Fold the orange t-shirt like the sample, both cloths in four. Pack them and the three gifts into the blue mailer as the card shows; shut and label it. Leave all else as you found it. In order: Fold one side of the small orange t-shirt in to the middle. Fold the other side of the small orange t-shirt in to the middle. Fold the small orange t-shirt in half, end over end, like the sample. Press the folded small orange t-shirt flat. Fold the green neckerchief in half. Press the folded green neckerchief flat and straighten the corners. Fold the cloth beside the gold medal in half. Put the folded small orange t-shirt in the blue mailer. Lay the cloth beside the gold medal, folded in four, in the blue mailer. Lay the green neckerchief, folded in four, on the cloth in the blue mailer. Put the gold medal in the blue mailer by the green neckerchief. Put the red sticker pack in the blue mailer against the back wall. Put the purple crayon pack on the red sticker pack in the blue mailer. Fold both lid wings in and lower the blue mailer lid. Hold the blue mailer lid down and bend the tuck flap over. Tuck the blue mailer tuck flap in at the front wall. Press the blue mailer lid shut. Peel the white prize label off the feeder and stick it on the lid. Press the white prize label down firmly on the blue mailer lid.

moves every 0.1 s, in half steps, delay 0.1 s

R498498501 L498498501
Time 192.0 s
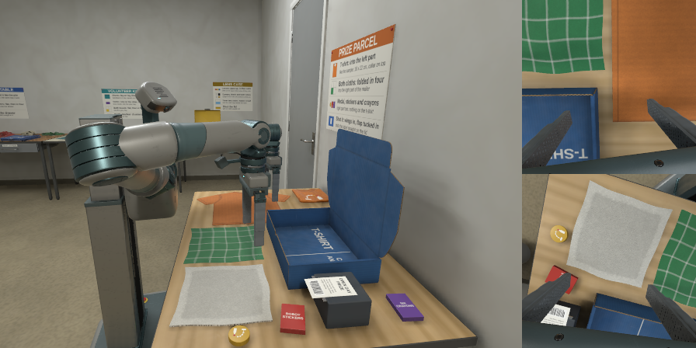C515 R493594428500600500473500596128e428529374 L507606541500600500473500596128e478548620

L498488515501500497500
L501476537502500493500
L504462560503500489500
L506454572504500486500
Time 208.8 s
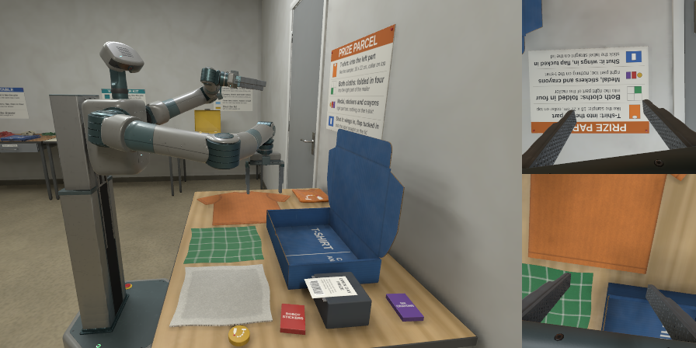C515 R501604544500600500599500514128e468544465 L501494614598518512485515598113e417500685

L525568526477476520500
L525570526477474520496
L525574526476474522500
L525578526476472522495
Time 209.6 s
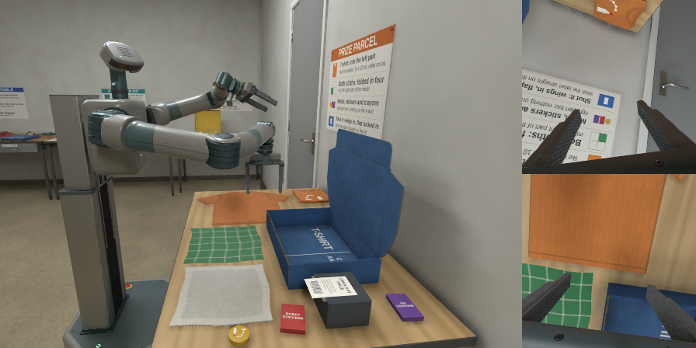C515 R501604543500600500599500514128e468544465 L510520623582548530451533580095e427509679

L521596521474470525500e519514481
L521600519472470523495
L522602516472470523500
L522604516472470523495
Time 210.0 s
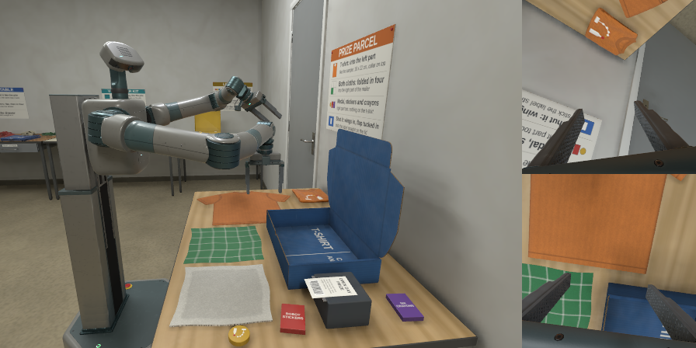C515 R501604543500600500599500514128e468544465 L515539626566566535431537562085e430513676

L519606515472470525500
L519608513472470525495
L518608511472472525500
L518608509472472523495
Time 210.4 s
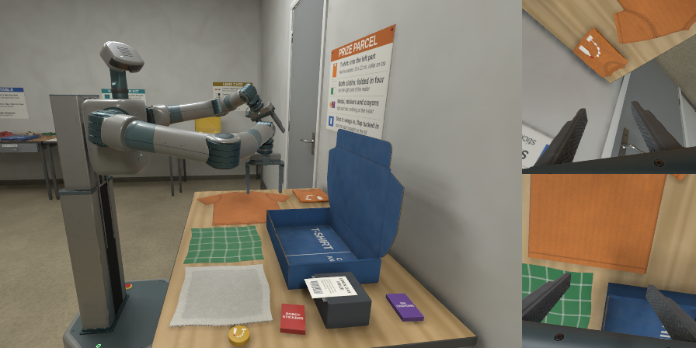C515 R501604543500600500599500514128e468544465 L519558629549581533416533542075e434521672

L517610507472472523500
R501500502500500500486 L514610506472470523495
R514508506 L514610506474470523500
R531518513500500500480 L514608504474472523496
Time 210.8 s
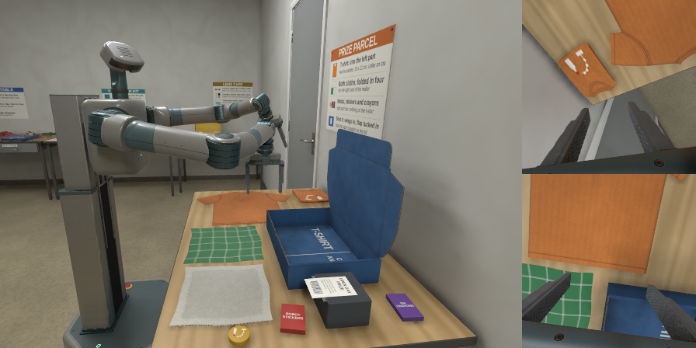C515 R501604544500600500599500514114e468544466 L521574630533591526407527525065e438531668

R543530518 L514606504474472523500
R548538521500500500480 L514604504473474521495
R550544518 L513602502475474520500
R548548519499500498480 L513600500477474520496
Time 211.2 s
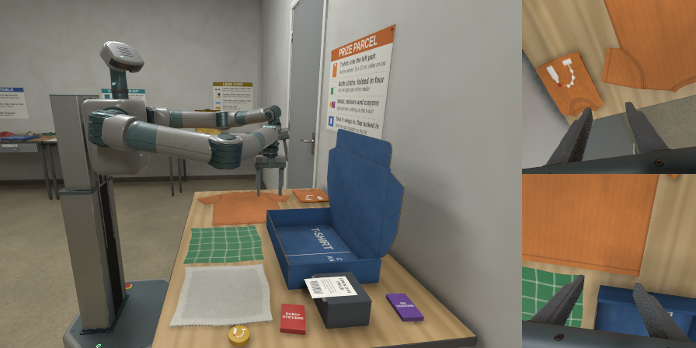C515 R509609547499600500599501514077e469546472 L524593631516597516401516505056e440539663

R545552515 L512598498477474520500
R538556513499500498489 L510596499479476519494
R533560511 L511592501483482514500
R525562507501500497493 L512592498488488508494
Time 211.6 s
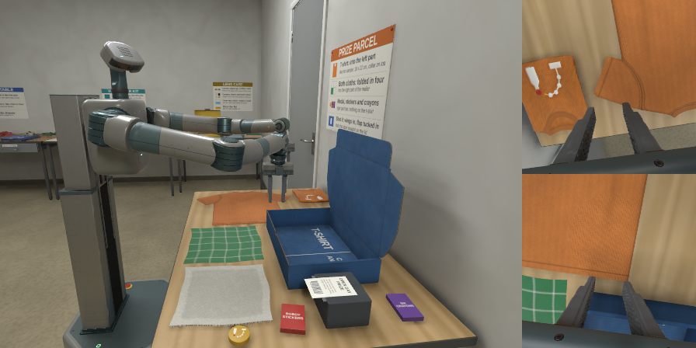C515 R517620550499600499599501514046e469550479 L527612631501600502401502488046e444547654

R519562507 L512590498
R516560503501498497495 L512592498498498501494
R511560501 L511590496
R506554500500500500500 L510586497
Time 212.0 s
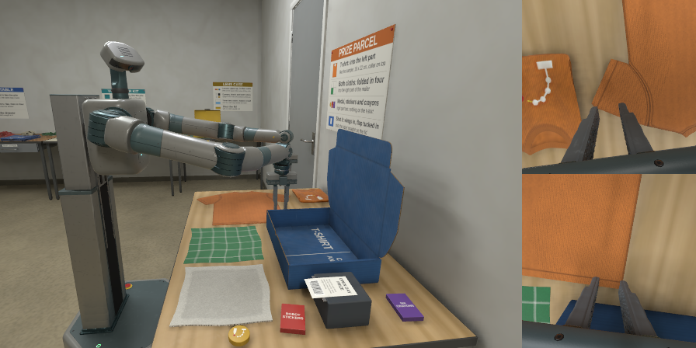C515 R520630550500600500599500515034e469555483 L529626631499600499401499485034e446553646

R502538499 L506558498
R500518500
L498506501
hold
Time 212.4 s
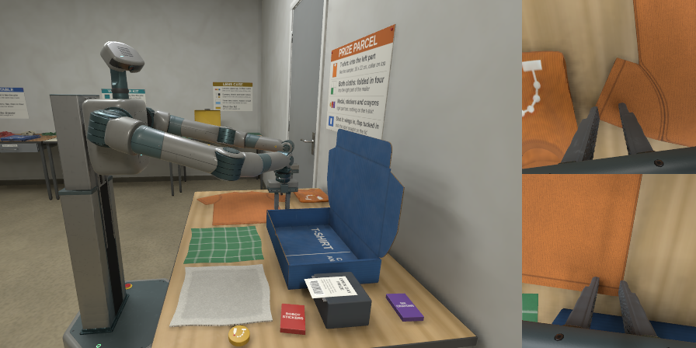C515 R521636551499600500599501515034e468558484 L531636631500600500401500485034e447556642

hold
hold
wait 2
L495494497
hold
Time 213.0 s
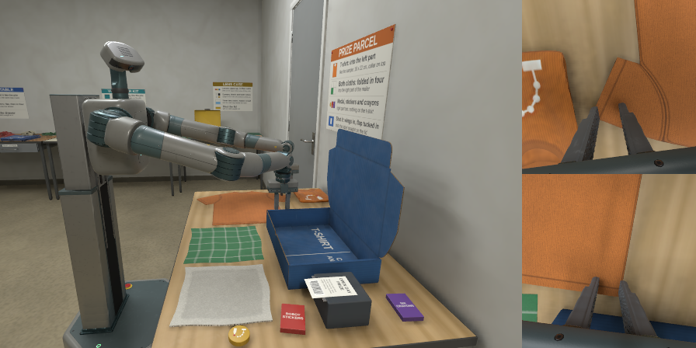C515 R521636551500600500599500515034e468558484 L531636631500600500401500485034e447556642

L495494497
hold
hold
R497502499 L496502499
R497506499 L494506500
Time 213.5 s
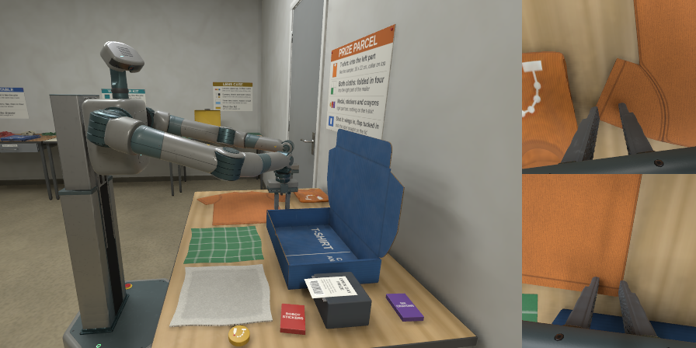C515 R521636551500600500599500515034e468558484 L531636630500600500401500485034e447556642

R497508499 L493508498
R498510501 L493508498
R496510501 L494508500
R496510499 L492510500
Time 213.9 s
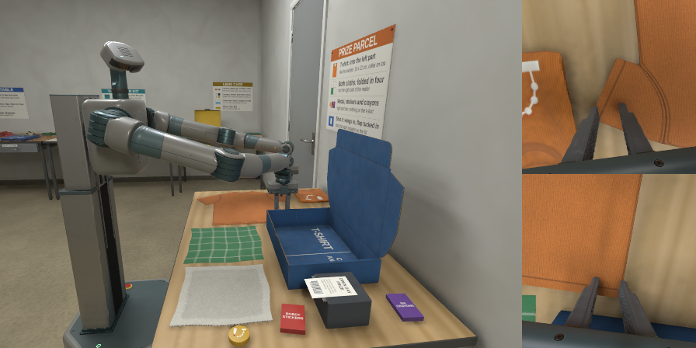C515 R521638551500600500599500515034e468559485 L531638630500600500401500485034e446557642

hold
hold
hold
R496502499500500500493 L491500499500500500492
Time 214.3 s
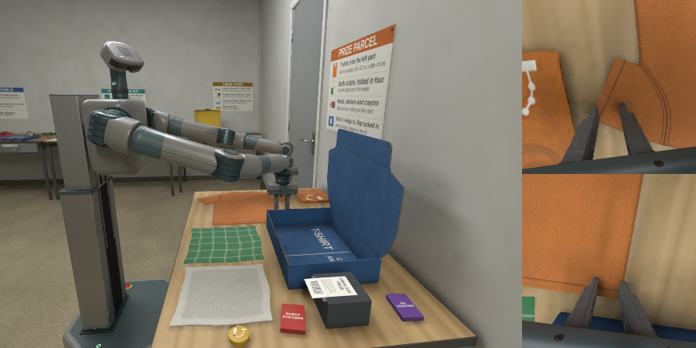C515 R521639551500600500599500515034e468559485 L530638630500600500401500485034e446558642

R491500499500500500490 L489500499500500500490
R489500499 L487500498
R489502497500500500490 L487500500500500500490
R491502497500500500490 L487500500500500500490
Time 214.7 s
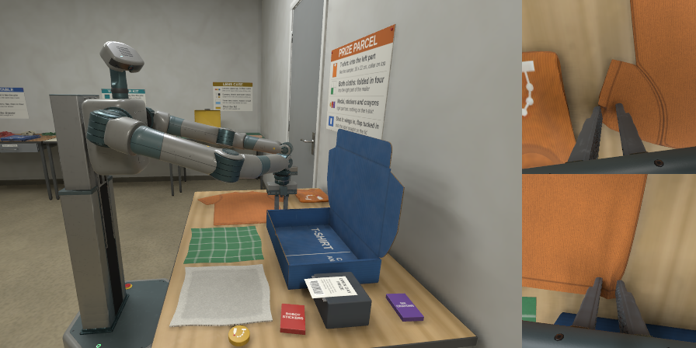C515 R520639551500600500599500515014e468559484 L529638630500600500401500485014e445558644

R491502499500500500497 L489500499500500500496
R491500499 L489500499
R491500499500500500496 L491500497500500500496
R491500497 L489500499
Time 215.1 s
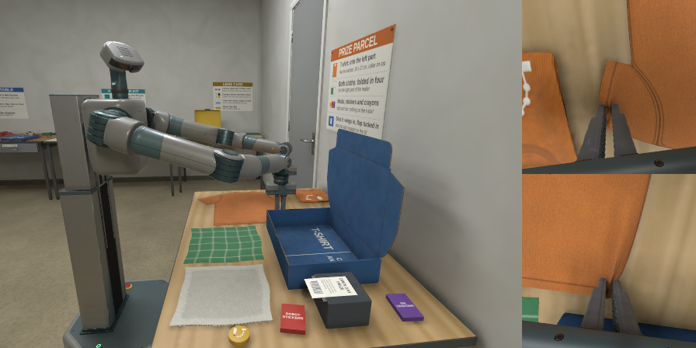C515 R519639550500600500599500515005e468560483 L528638630501600500401501486005e444559646

R491502497 L489500499
R491502499 L489500499
hold
R494500500
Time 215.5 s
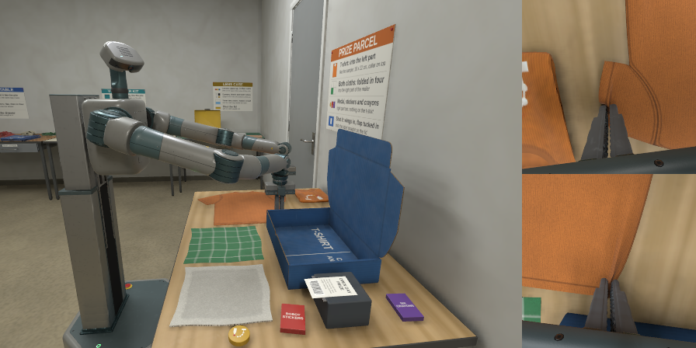C515 R518639550500600500599500515005e468560482 L527638630501600500401501485005e444559648

hold
hold
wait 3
R496496499 L491486499
R494492500 L484472497
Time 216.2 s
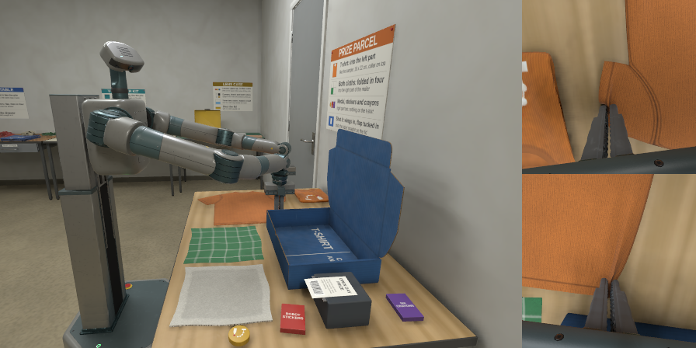C515 R518638550500600500599500515005e468560482 L527638630500600500401500486005e443559648

R491486499 L478458496
R491480499 L474450496
R489478497501500497500 L469446495e485490534
R487478498501500496500 L463446495501500497500e482494541
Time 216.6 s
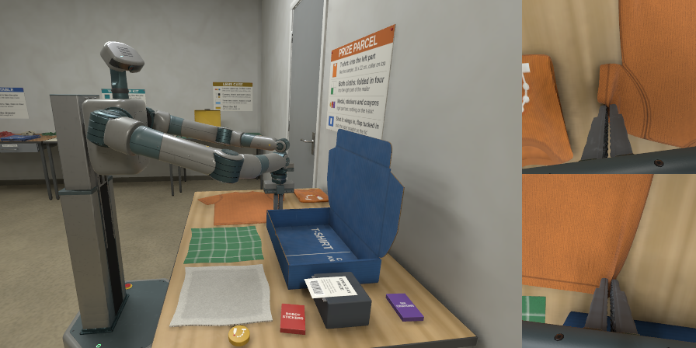C515 R516636550500600500599500515005e468559480 L523631629501600500401501485005e441557655

R486478496501500491500 L456446493500500494500
R484478497501500489500 L450446493501500489500
R482478497502500487500 L443446493502500487500
R478478496502500485500 L436450491502500485500
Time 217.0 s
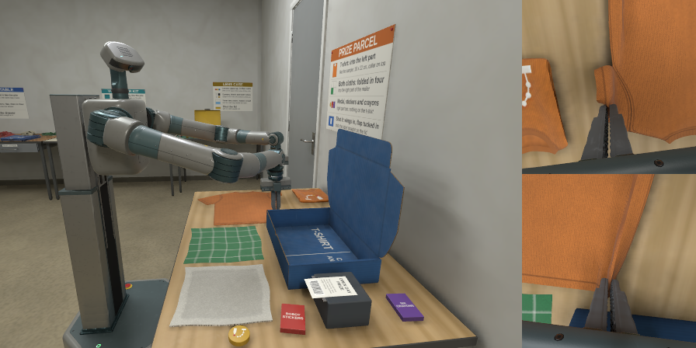C515 R514632549507600501599493515005e467557475 L514621628508600502401508486005e435556667

R478480496503500484500 L429456489502500485500
R475480495503500482500 L425462488502500485500
R475484495503500482500 L421470487502500485500
R474486496503500482500 L419476488501500483500
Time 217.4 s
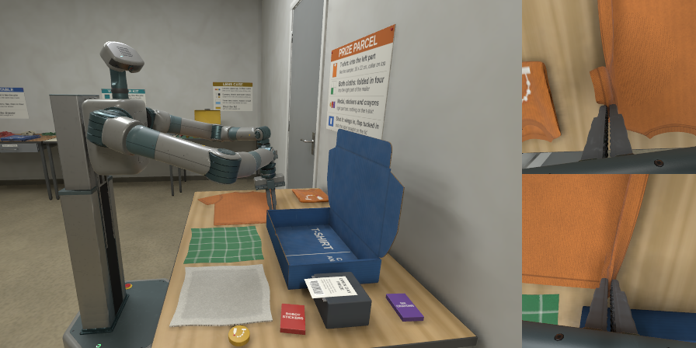C515 R510630549516599502598484515005e466557469 L504615627516599503402517486005e427556678

R474490496503500482500 L416488486501500483500
R474494496503500482500 L416496486503500482500
R474498496503500482500 L418508486503500484500
R474502496503500484500 L421514487503500484500
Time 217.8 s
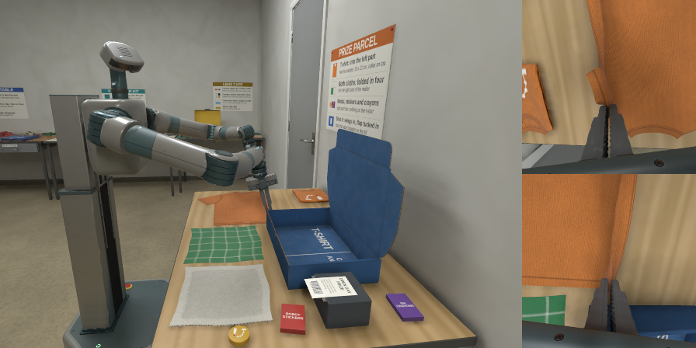C515 R506629548528596504595472514005e465557464 L488615624528596505405529486005e418558687

R475504495503500484500 L425524488502500485500
R478506496502500485500 L432530490502500485500
R480508496502500485500 L438538490502500485500
R482510497502500485500 L443542493502500485500
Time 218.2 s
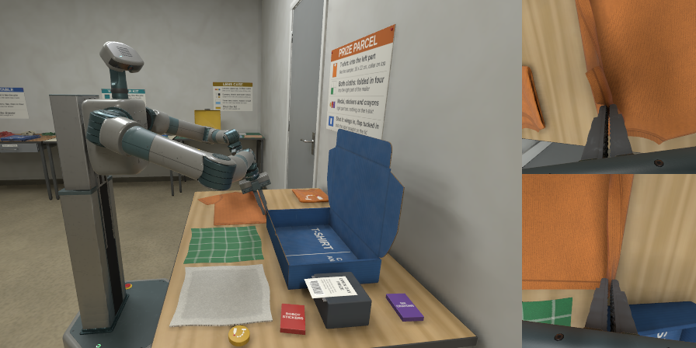C515 R503630548535593505592464514005e463560461 L478619623536593506408537486005e410563692

R484512497502500485500 L449544491502500487500
R484512497502500485500 L455544491502500487500
R487512498502500487500 L464544492502500487500
R489512497502500487500 L469544495501500489500
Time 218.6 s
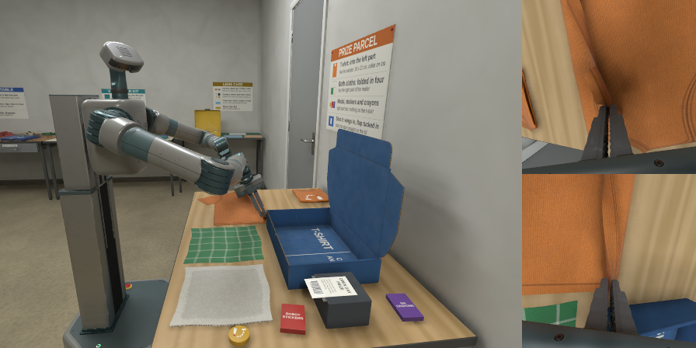C515 R500632547543590506589456513005e462563459 L470627621544590507411544487005e404569693

R491512499503500489500 L475542495501500489500
R491512499503500489500 L480538498501500491500
L486526496502500493500
hold
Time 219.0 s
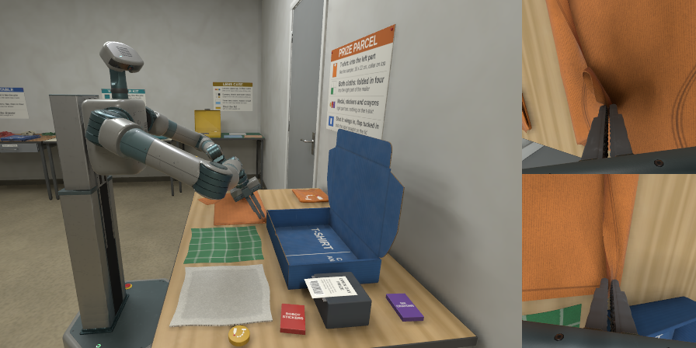C515 R499634547549587507586451513005e460566458 L467634621548587507414549487005e400574694

hold
L498498501
L498498501
hold
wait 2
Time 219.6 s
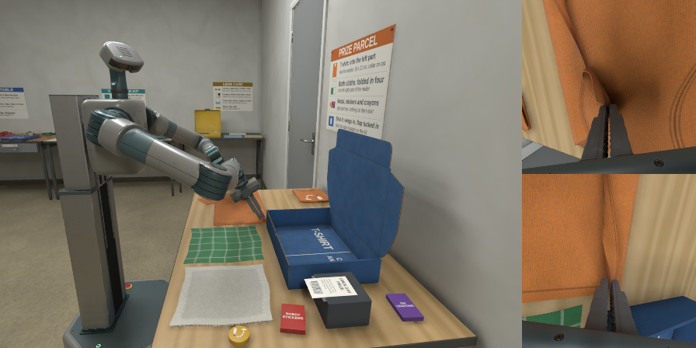C515 R499634547549587507586450513005e460566458 L467634621549587508414550487005e400574694

L500500500
hold
L500500500
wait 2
R497498499500500500506 L499498498499500498507
hold
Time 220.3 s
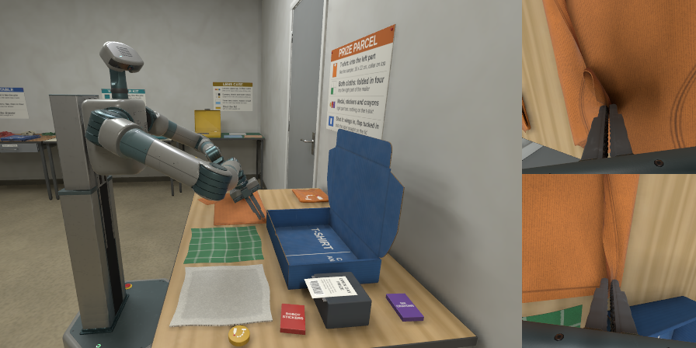C515 R499634547549587507586450513005e460566458 L467635621549587508414550487005e400574694

hold
hold
hold
hold
L498498501
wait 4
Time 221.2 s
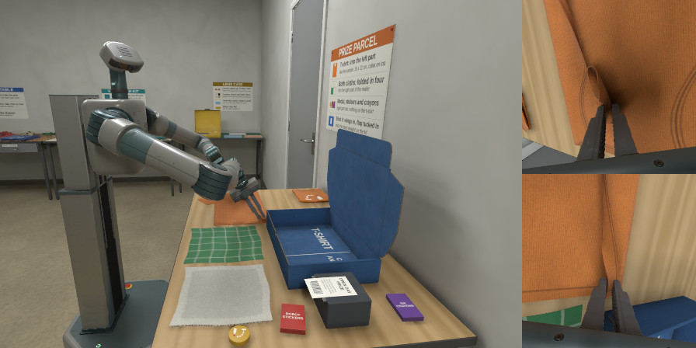C515 R499634547549587507586450513011e460566458 L467635621550586507414550487012e399574694

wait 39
R500498500500500500511 L499498498500500500511
hold
hold
hold
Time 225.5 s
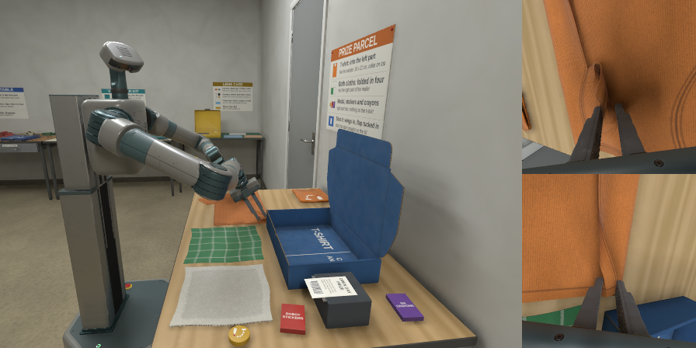C515 R499634547549587507586450513022e460566458 L467635621550587507414550487023e399574694

R497498499
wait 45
R491494499500500500507 L491492499501500502507
R475484495501500502500 L474482496501500504500
R462474493500500506506 L460472494500500506505
R453468492499500509500 L450468493499500511500
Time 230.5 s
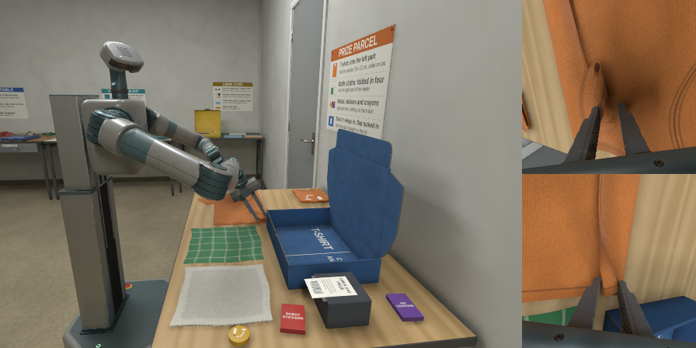C515 R497633547548587507586451513034e460565458 L465633621548587507414549487034e400574694

R449468491498500513500 L447468491497500516500
R445468492496500520500 L447470491496500522500
R443468491495500525500 L447470491496500526500
R441468491496500526500 L449470491496500528500
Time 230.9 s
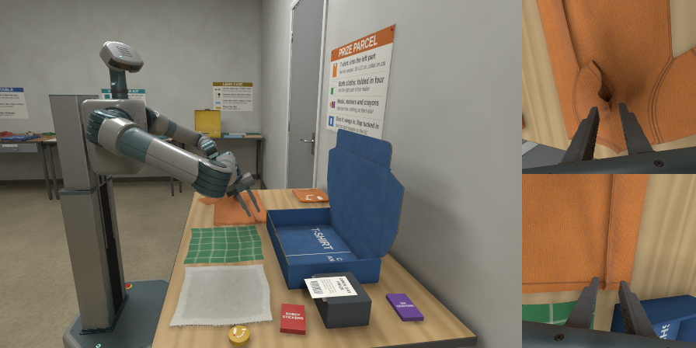C515 R488628546541591506590459513034e461562457 L456628620540591506410540486034e400570695

R440468489496500528500 L449470491497500530500
R440470487496500528500 L446472489497500530500
R438476490494500529500 L445476490495500531500
R434484489494500529500 L442482489495500531500
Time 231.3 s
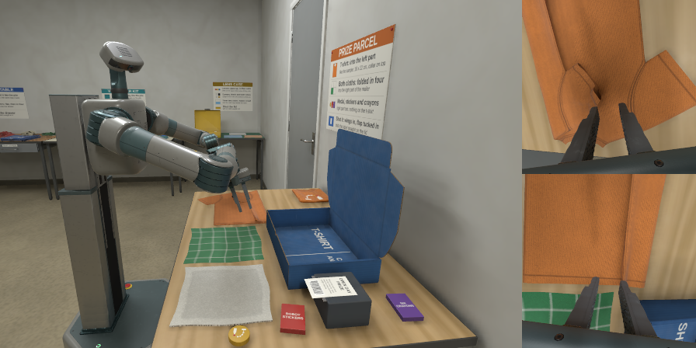C515 R478623544526597504596474514034e462559457 L448623618524597504404524486034e403567695

R432490490496500526500e503492503 L438488490496500528500
R429496489497500524500e499498498 L436494491497500524500
R431502488498500520500e497504499 L432500490497500518500
R429506489497500518500e497508499 L430506490498500515500
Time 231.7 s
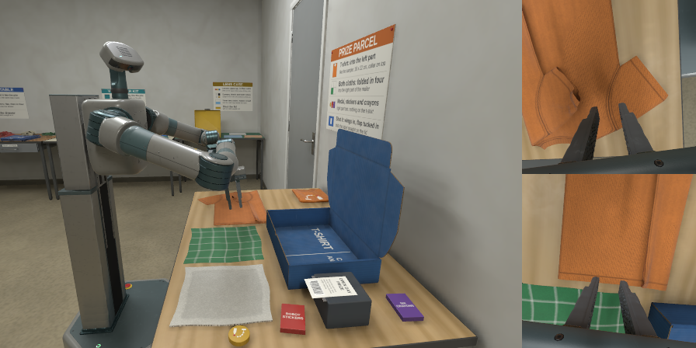C515 R466622542509600501598490515034e462558457 L436622616507600501401507485034e404566695

R432508490498500515500e496512499 L429510489499500511500
R434510491498500513500 L432512490499500511500
R449510491497500511500 L445510490
R469506495
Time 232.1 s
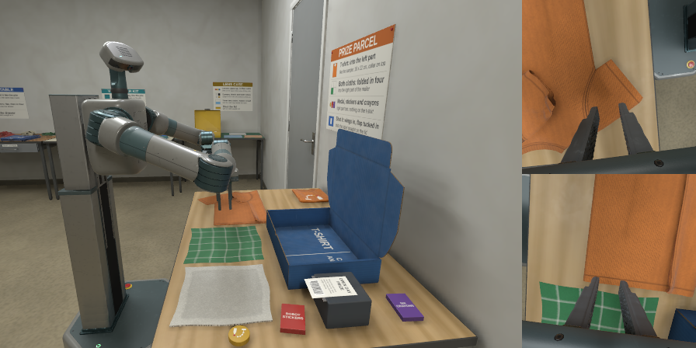C515 R456623541502600500599498515034e462560456 L426623615502600500401502485034e402568695

hold
hold
R497498499
L497498499
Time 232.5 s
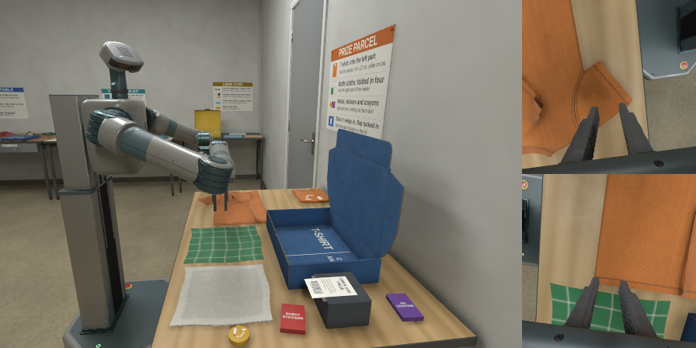C515 R454624541500600500599500515034e462561457 L424624615501600500401501485034e401569695

R497500499 L497500499
R497508497 L493508498
R495518497 L486516496
R492528496 L482526495
R492532496 L479532494
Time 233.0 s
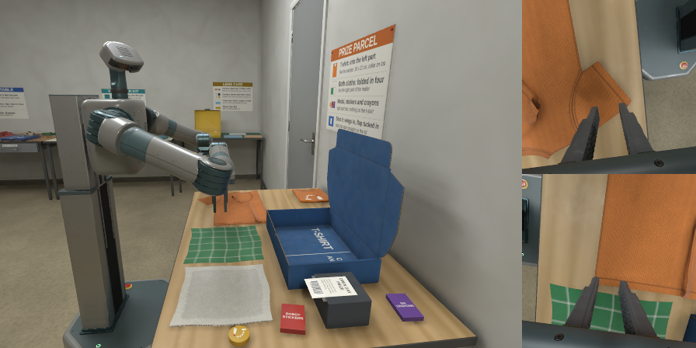C515 R453626540500600499599500515034e461562456 L422626614501600500401501485034e401570695

R492536496 L481536493
R491538497 L484538495e489516499
R493538498 L486538496
R493538498 L489538497
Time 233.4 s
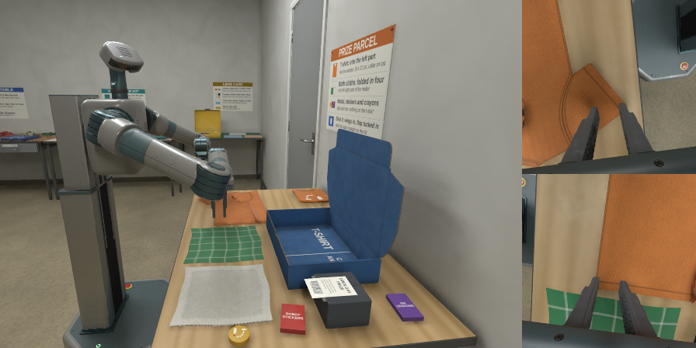C515 R452634540500600499599500515034e459566456 L419634613501600500401501485034e398574695

R495534497 L491534499
R495530497 L493530498
R496520499 L496520499
L497510499500500500500
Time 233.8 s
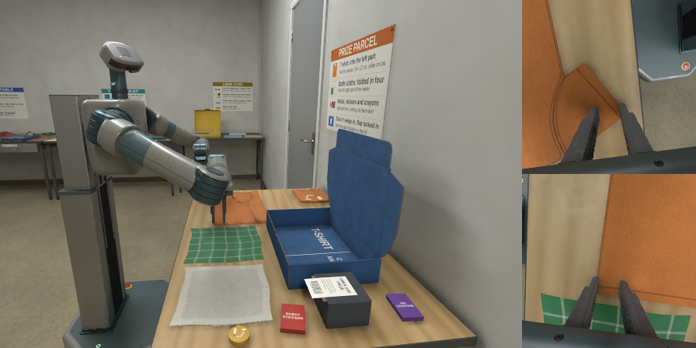C515 R451638540500600499599500515034e458569456 L418639613501600500401501485034e396576695

hold
hold
R502500499500500500492 L502502499500500500492
R504500501501500502490 L504502501500500500490
R506500500501500502490 L506502500500500500490
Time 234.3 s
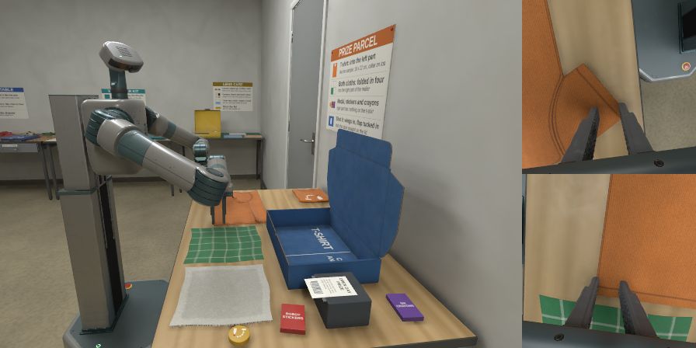C515 R452639540500600499599500515024e458569456 L418639613500600500401500485025e396576695

R506500500500500500490 L506502500500500500490
R506500500500500500496 L506502500
R506500500500500500496 L506502500500500500495
R506500500 L506502500
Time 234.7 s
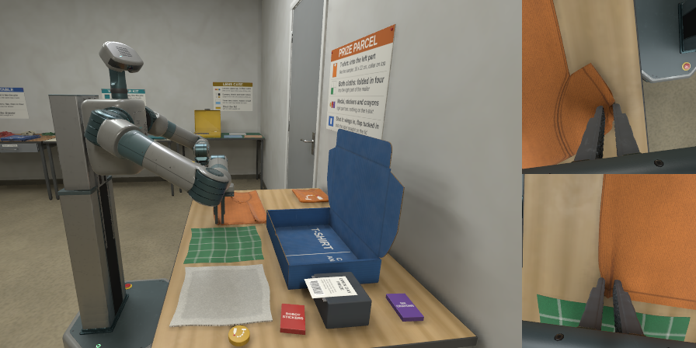C515 R453639540500600500599500515011e458569456 L420639613500600500401500485011e397576695

R506500500500500500496 L506502500500500500496
L506502500
R504500501 L506502500
R504500501 L506502500
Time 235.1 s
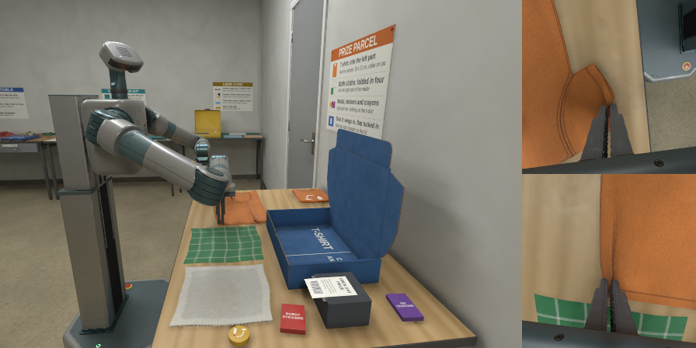C515 R454639540500600500599500515006e458569456 L420639614500600500401500485005e397576695

L506502500
R502500499
hold
hold
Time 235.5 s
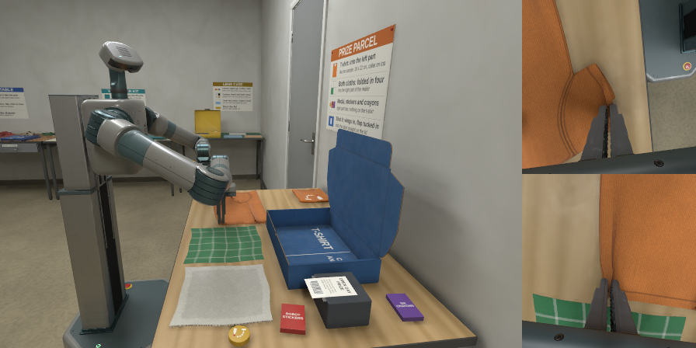C515 R454638540500600500599500515006e458569456 L421639614500600500401500485005e397575695

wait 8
R502496499 L504490501
R504492499 L511478501
R506488500 L517466501501500502500
R504484499 L520458502500500506500
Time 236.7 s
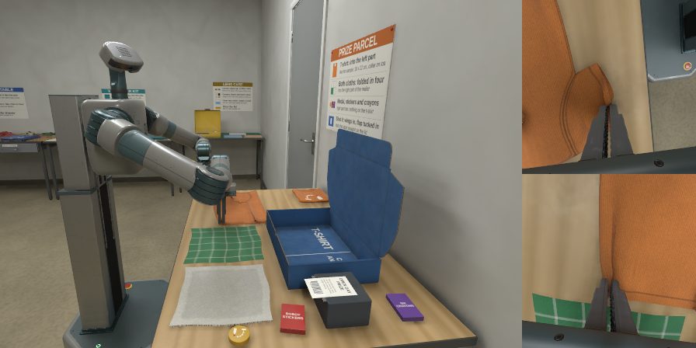C515 R455638540500600500599500515006e459568456 L423637614500600500401500485005e398574695

R506482500 L524454503499500511500
R506480500501500504500 L530450503497500511500
R511480501500500508500 L535452504498500513500
R513480500499500511500 L542450506498500513500
